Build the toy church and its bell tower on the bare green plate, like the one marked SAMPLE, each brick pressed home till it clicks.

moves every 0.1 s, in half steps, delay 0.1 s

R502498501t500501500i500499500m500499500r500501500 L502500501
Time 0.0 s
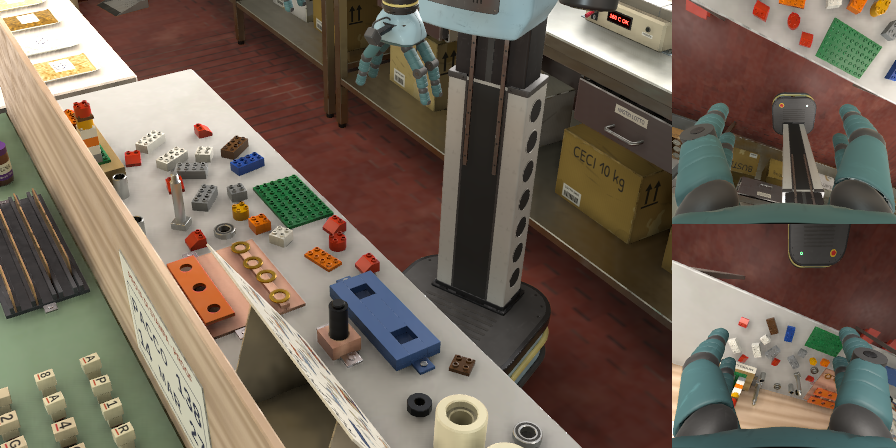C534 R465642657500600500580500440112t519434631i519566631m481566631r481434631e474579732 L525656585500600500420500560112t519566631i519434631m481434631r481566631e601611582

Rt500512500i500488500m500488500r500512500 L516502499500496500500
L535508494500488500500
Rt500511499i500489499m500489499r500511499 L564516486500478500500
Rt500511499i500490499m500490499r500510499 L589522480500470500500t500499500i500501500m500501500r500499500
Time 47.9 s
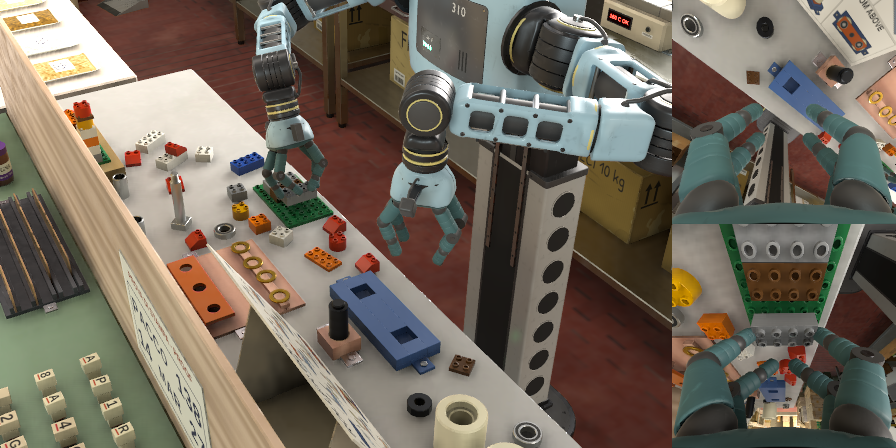C534 R481709586520592465587500549058t519464631i519538631m481514628r481485628e472658682 L528674493500600500406500534044t519530631i519470631m481470631r481530631e604626485

Rt500517497i499473494
Ri499473494m500497499r500503499
Ri499473494m500499499
Rt500516498i499474495r500500499
Ri499474495m500501500r500499500
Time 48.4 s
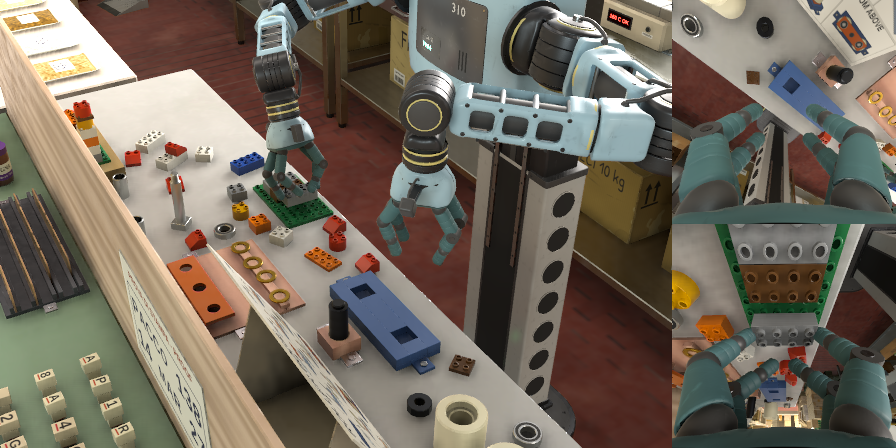C534 R481709586520591464587500549058t519464631i519538631m481513627r481486627e472657683 L528674493500600500406500534044t519530631i519470631m481470631r481530631e604626485

R502500501t500515498i499475495m500502501r500498501
Rt500516498i499474495m500501501r500500501
R500500503t500517497i499473494m500499500r500501500
R497504508i499473494
R491510515503500500500t500516498i499473495m500499500
R491512515i499474495m500501500r500499500
R493512515t500515498i499475495r500498500
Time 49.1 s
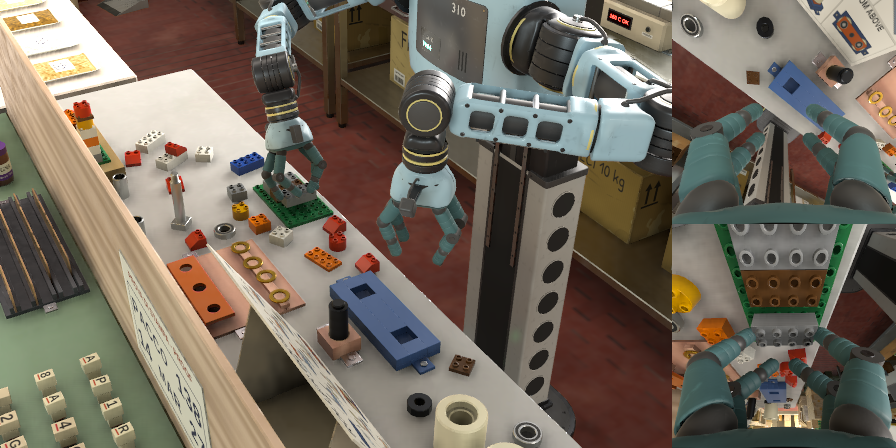C534 R480711588520592465587500549058t519464631i519538631m481513627r481487627e472657684 L528674493500600500406500534044t519530631i519470631m481470631r481530631e604626485

R495508509i499476495m500502500
R498506506i499475495
R500506503t500516498i499473495m500499500r500501500
R502506501t500517497i499472494m500497499r500503499
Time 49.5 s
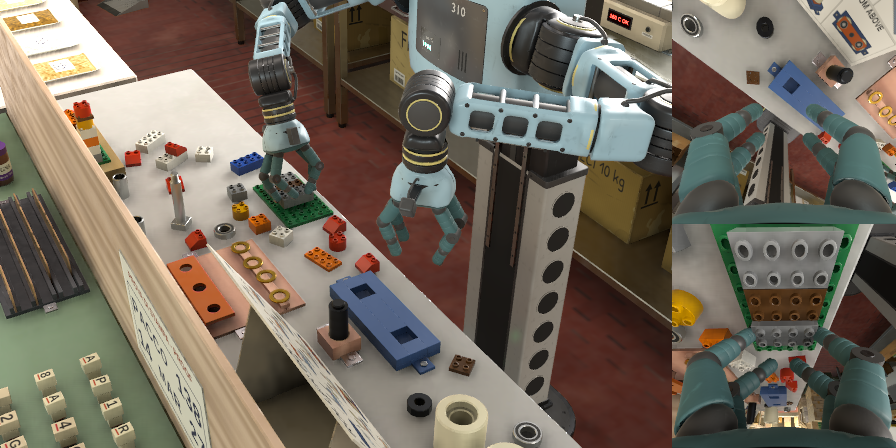C534 R479712589520592466587499549058t519464631i519538631m481514627r481485627e473657684 L528674493500600500406500534044t519530631i519470631m481470631r481530631e604626485

R502508501t500518497i498471493
R502514501i498472493
R502518504t500517497i498472494
R502524504t500516498i498474495m500501501r500499501
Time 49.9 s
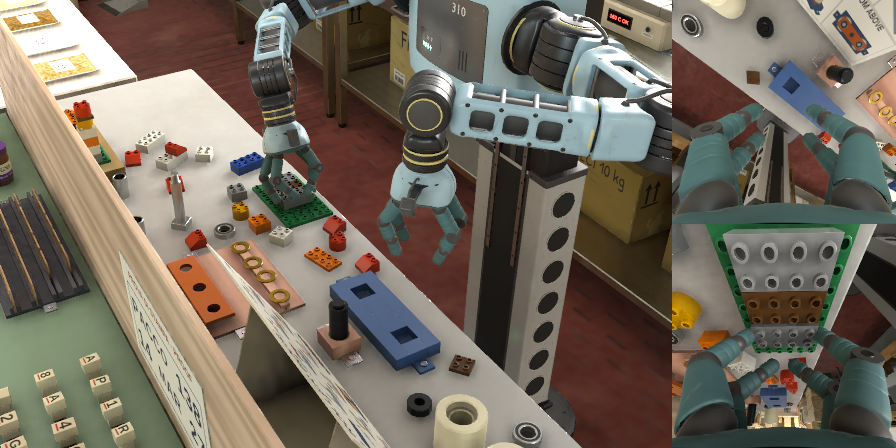C534 R479713589520592466587500549058t518464631i519538631m481512627r481487627e473657684 L528674493500600500406500534044t519530631i519470631m481470631r481530631e604626485

R502524501i498475495m500502501r500498501
R503520500i500475496m500503501
Ri500476496r500498501
Rt500515498
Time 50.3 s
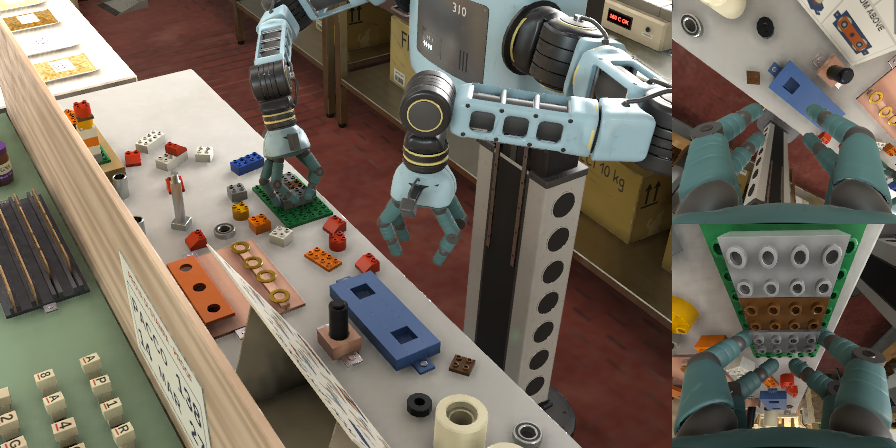C534 R479715589520592466587500549058t518464631i519538631m481514627r481486627e473658684 L528674493500600500406500534044t519530631i519470631m481470631r481530631e604626485

Rt500516498i500475496r500499500
Ri500474496m500499500r500501500
Rt501517497i500474495r500501499
Ri500473495m500498499r500502499
Ri500474495r500501499
Rt500516498m500499500
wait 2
Rm500501501r500499501
hold
Rt500514499i500478497m500501500
R502508501t500506500i500491500
R502504501t500499500i500501500r500500499
R502500501t500497500i500503500m500502500r500498500
R502496501t500496500i500504500m500504500r500496500
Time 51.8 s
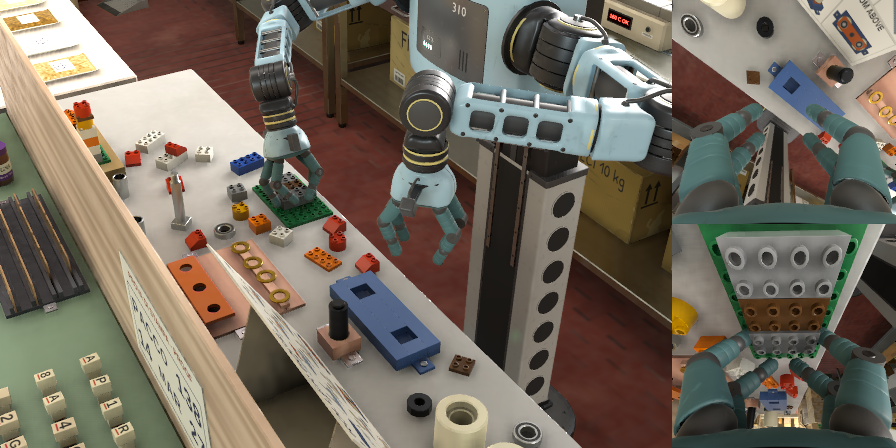C534 R479715589520592466587500549060t518463631i519539631m481514628r481486628e473658684 L528674493500600500406500534044t519530631i519470631m481470631r481530631e604626485

R502494501t500488500i500512500m500523503r500477503
R502492501i500512500m500526503r500475503
R502484501t501496500i500505500m500522502r500478502
R500476503t501503500i500496500m500513501r500488501
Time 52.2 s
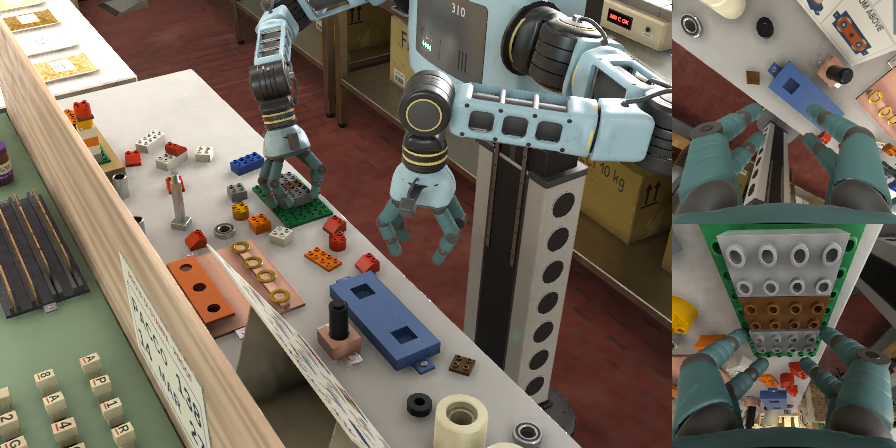C534 R479715589520592466587499549079t518453631i519548631m481530630r481469630e473658684 L528674493500600500406500534044t519530631i519470631m481470631r481530631e604626485

R500468503r500494500
R503468502t500504500i500497500m500496500r500505500
R504476501t500512500i500488500m500488500r500512500
Rt500512500i500488500r500513500
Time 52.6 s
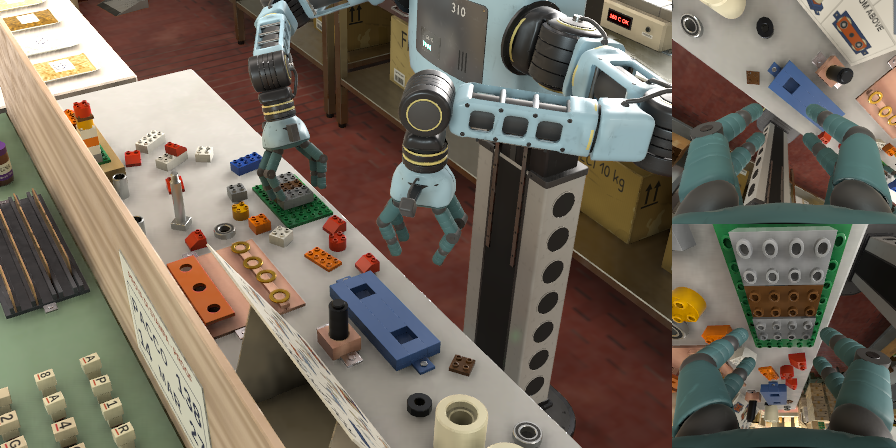C534 R479709589520592466587500549073t519457631i519545631m481540631r481461631e472656685 L528674493500600500406500534044t519530631i519470631m481470631r481530631e604626485

R502496501499502502500t500512500i500488500m500488500r500512500
Rt500512500i500488500m500488500r500512500
R502500501t500512500i500488500m500488500r500512500
Rt500512500i500488500m500492500r500507500
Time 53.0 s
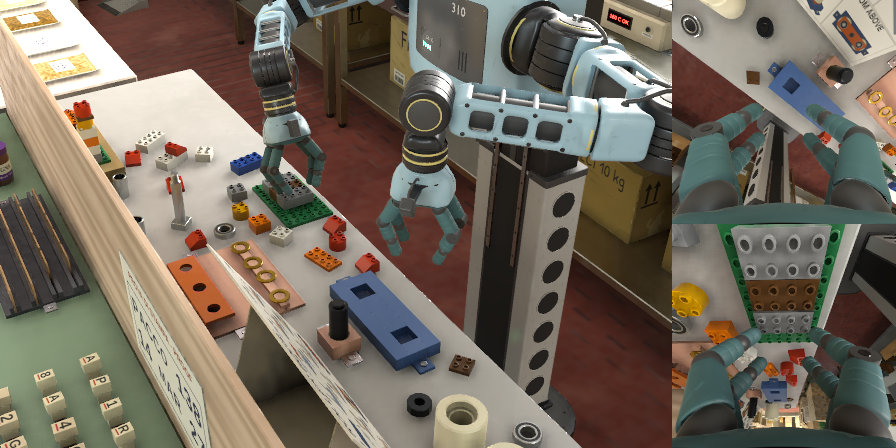C534 R479708589519592465588500548041t519473631i519530631m481525631r481476631e472656685 L528674493500600500406500534044t519530631i519470631m481470631r481530631e604626485

Rt500505500i500488500m500495500r500505500
Rt500505500i500494500m500495500r500504500
Ri500495500
Rt500505499i500493498m500493498r500507498
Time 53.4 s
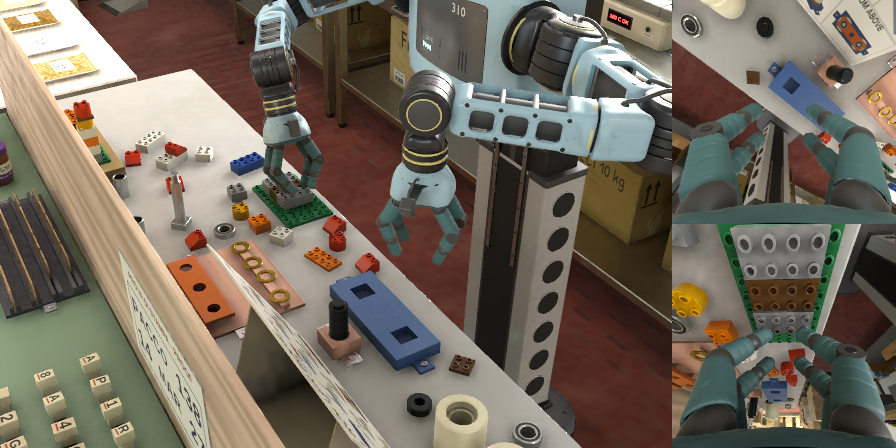C534 R479708589519592465588500548021t519482631i519519631m481518631r481483631e472656685 L528674493500600500406500534044t519530631i519470631m481470631r481530631e604626485

Rt500501500i500498500m500499500r500501500
hold
R502504501
R502512501
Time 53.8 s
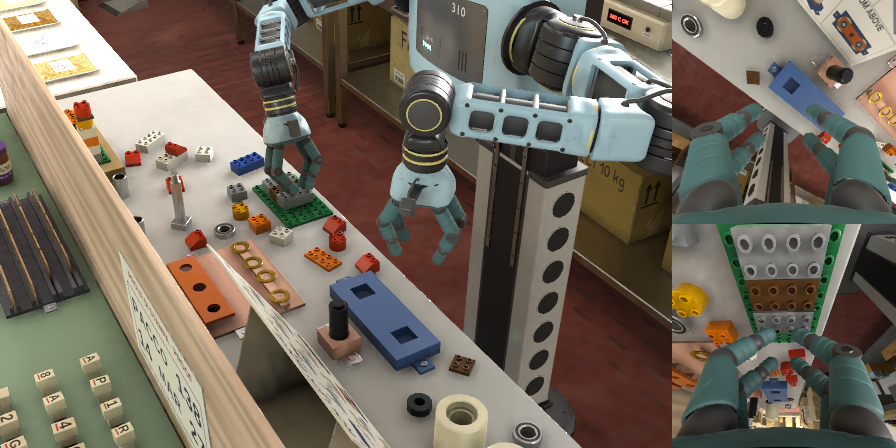C534 R479708589519592465588500548016t519484631i519516631m481515631r481485631e472656685 L528674493500600500406500534044t519530631i519470631m481470631r481530631e604626485

R502518501
R500520503
R500520503
R500526503
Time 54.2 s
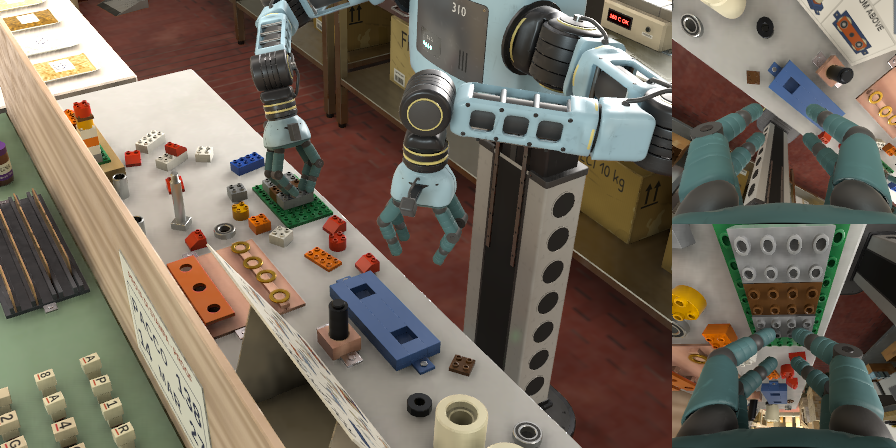C534 R479710589518592465588501548016t519484631i519516631m481515631r481485631e473657685 L528674493500600500406500534044t519530631i519470631m481470631r481530631e604626485

R500530503
R500526503
R500526503500500497500t500500501
Ri500499500m500498499r500502499
R500518503t500504499i500494499m500493497r500507498
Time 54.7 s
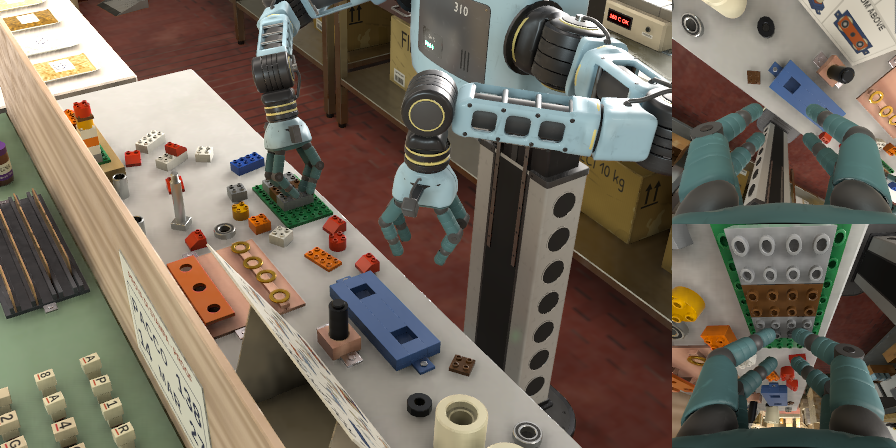C534 R479711589518592465588501548016t518484630i519516630m481515631r481485631e473657684 L529674493500600500406500534044t519530631i519470631m481470631r481530631e604626485

R500508503t500507498i500489497m500488495r500512496
R500496503i500489497m500489496r500511496
R502484504i500494498m500494498r500506498
R503480502t501500500i500498499m500500501r500499500
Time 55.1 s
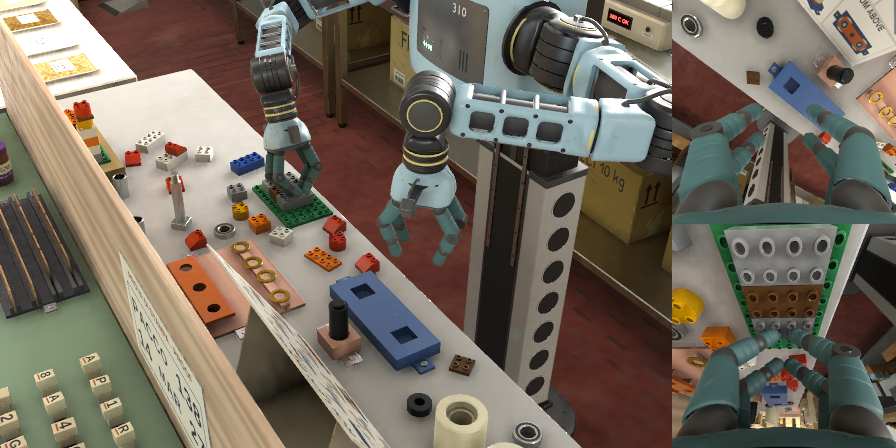C534 R479711589519592466588500548007t518488629i519511629m481507628r481493628e473657684 L528674493500600500406500534044t519530631i519470631m481470631r481530631e604626485

Rt500494502i500508503m500510503r500491503
Rm500509503r500491503
Rt500496502
hold
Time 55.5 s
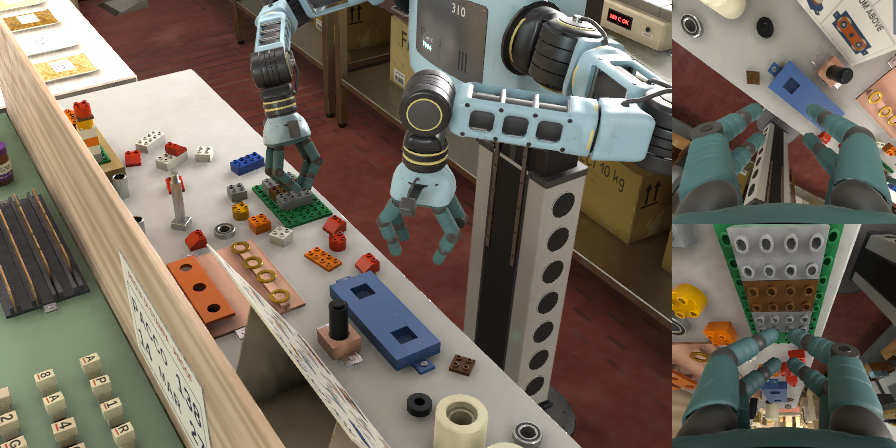C534 R479709589519592465588500548011t519486630i519513630m481513630r481487630e472656685 L528674493500600500406500534044t519530631i519470631m481470631r481530631e604626485

hold
R500498503
R500496503t500497500i500504500m500504500r500496500
R488488506502500501500t500486500i500515500m500515500r500485500
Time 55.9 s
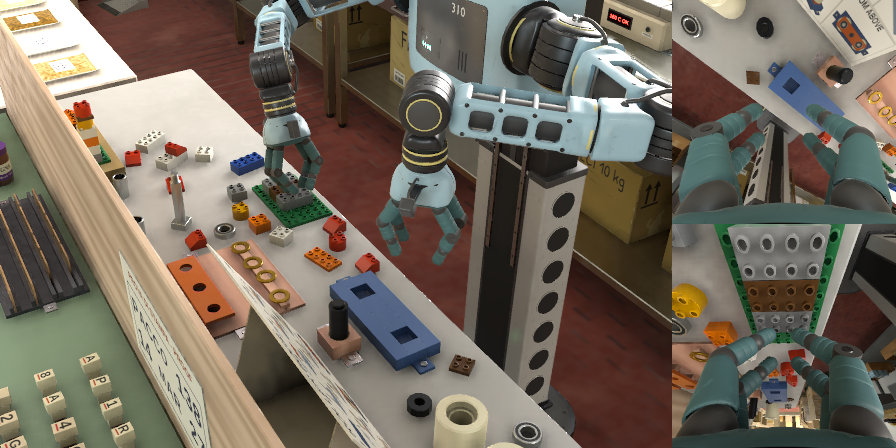C534 R479709589519592465588500548015t519484631i519515631m481515631r481484631e472656685 L528674493500600500406500534044t519530631i519470631m481470631r481530631e604626485

R470480509505502504500t500486500
R436480516511504506500
R409486526517508508500
R390494531520510510500i500502500e482480484
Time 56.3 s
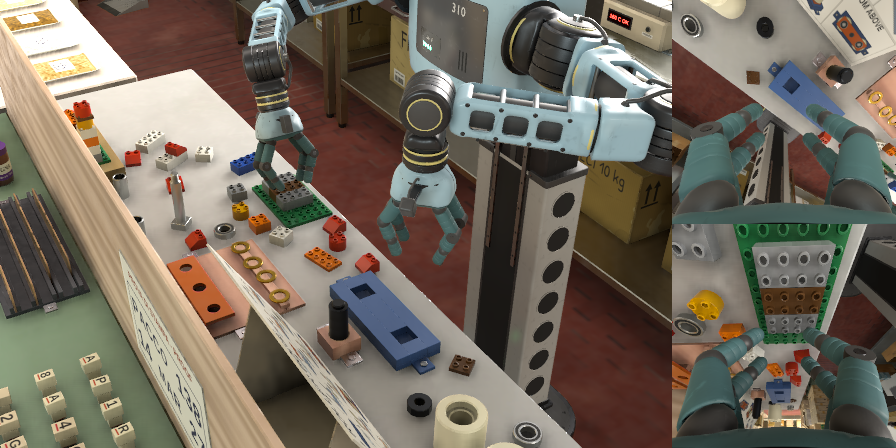C534 R474706591517593468588500547042t519471631i519529631m481529631r481471631e472655685 L528674493500600500406500534044t519530631i519470631m481470631r481530631e604626485

R383498533521510512500
R380500533521510512500
R380502533523510510500
R380504533523510510500
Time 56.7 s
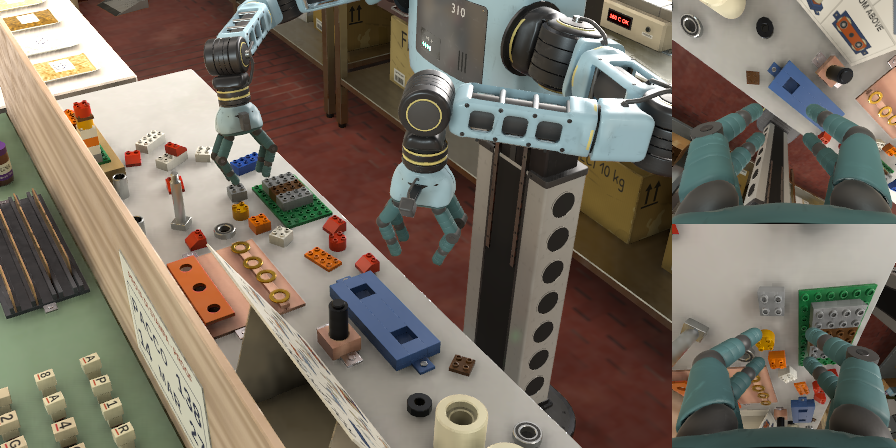C534 R450705597509598480591500541045t519470631i519530631m481530631r481470631e468651680 L528674493500600500406500534044t519530631i519470631m481470631r481530631e604626485

R380504533524510511500
R386506533523510510500
R398506530520508510500
R420510524515506509500
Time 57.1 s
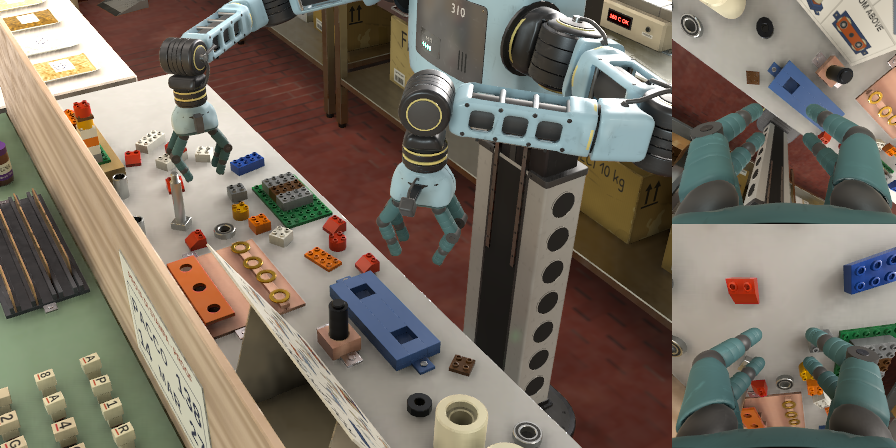C534 R430706602504600492593499536045t519470631i519530631m481530631r481469631e465650673 L528674493500600500406500534044t519530631i519470631m481470631r481530631e604626485

R444512517511504506500
R469510511506502505500
hold
hold
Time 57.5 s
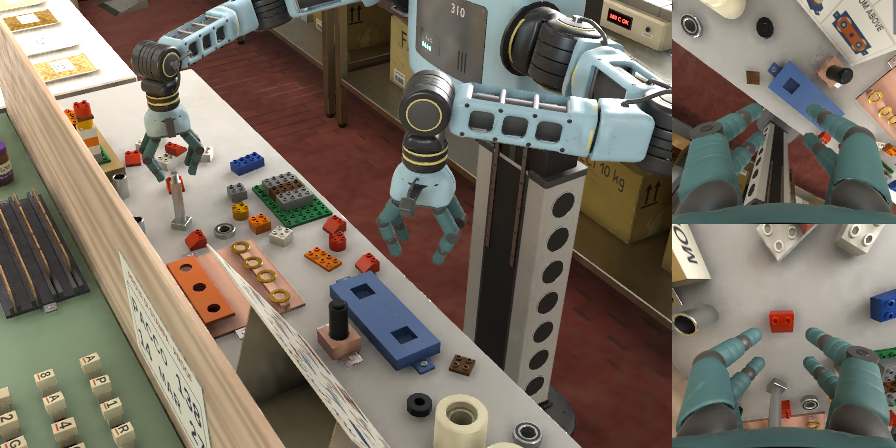C534 R418708605501600500594499534045t519470631i519530631m481530631r481469631e463650667 L528674493500600500406500534044t519530631i519470631m481470631r481530631e604626485

hold
R499514502
R496526505
R498536503
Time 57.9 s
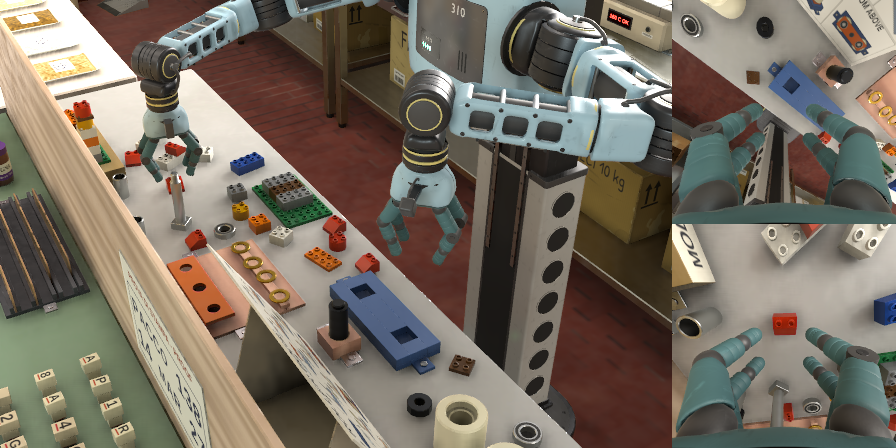C534 R417709606500600500594500534045t519470631i519530631m481530631r481469631e463650667 L528674493500600500406500534044t519530631i519470631m481470631r481530631e604626485

R500536503
R500530503499498502500
R500522503t500506500i500495500m500494500r500506500
R502512501t500512500i500488500m500488500r500512500
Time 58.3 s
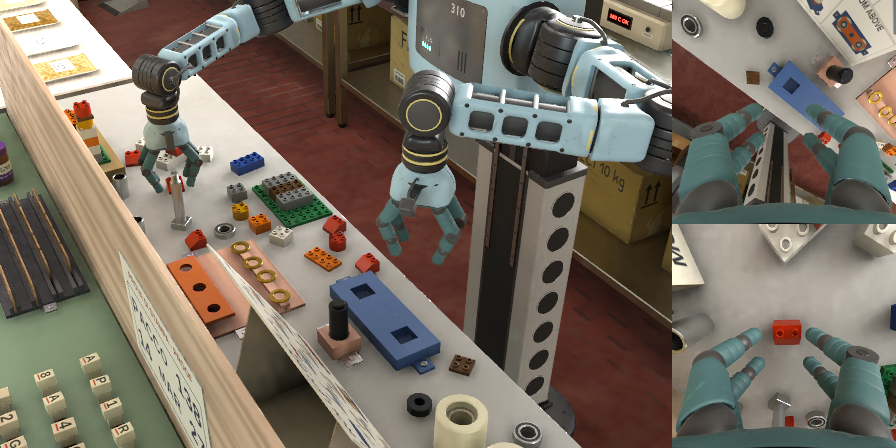C534 R417716606500600500594500534045t519470631i519530631m481530631r481469631e464652666 L528674493500600500406500534044t519530631i519470631m481470631r481530631e604626485

R502506501t500512500m500488500r500512500
Rt500511500i500489500m500488500r500512500
Rt500505498i500493498m500494498r500507498
Rt500516493i500476490m500480491r500520491
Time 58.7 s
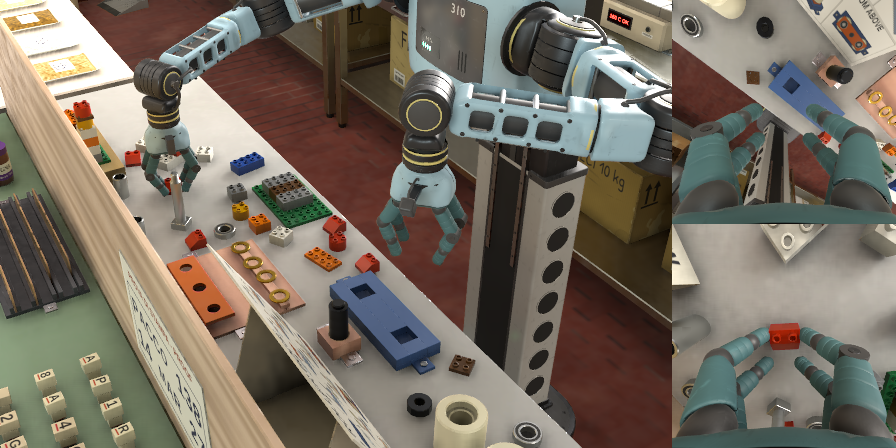C534 R417717606499600500594501534028t519479632i519523632m481517631r481483631e464652666 L528674493500600500406500534044t519530631i519470631m481470631r481530631e604626485

Rt500526486i500462478m500469480r500531480
R502498501t500528485i500459475m500470479r500530479
R502492501t500530485i500457473m500475483r500525483
R503476502500502500500t500529486m500476484r500524484
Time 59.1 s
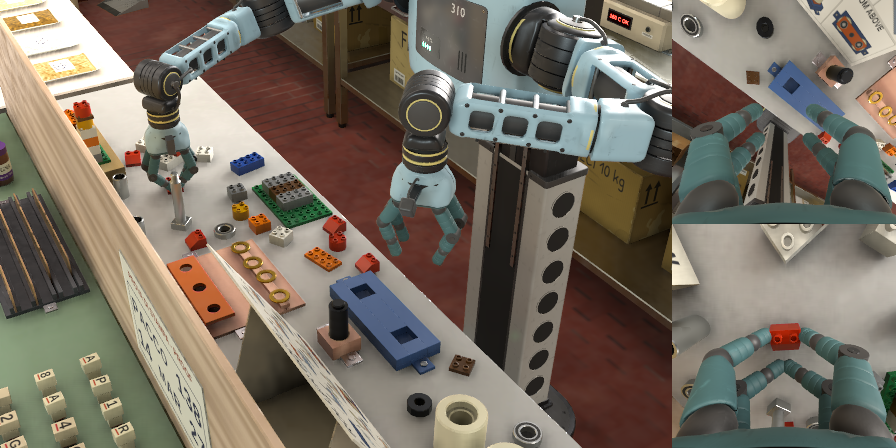C534 R417717606500600500594500534025t519481630i519522631m481505625r481495625e464652666 L528674493500600500406500534044t519530631i519470631m481470631r481530631e604626485

R501460506500504500500
R495458509500516500500
R491466515500528500500
R484474523500544500500
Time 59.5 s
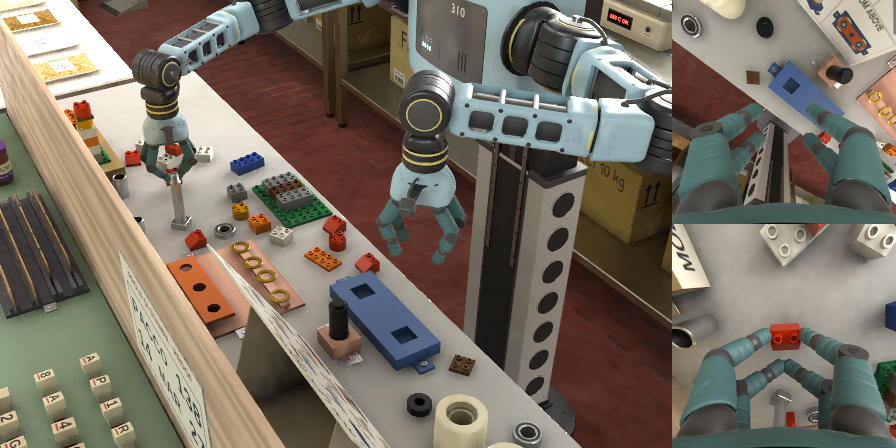C534 R416712607499600500595501531025t519481630i519522631m481505626r481495626e464651667 L528674493500600500406500534044t519530631i519470631m481470631r481530631e604626485

R479478534500556500500
R474484543500562500500
R472492549500564500500
R473496550500564500500
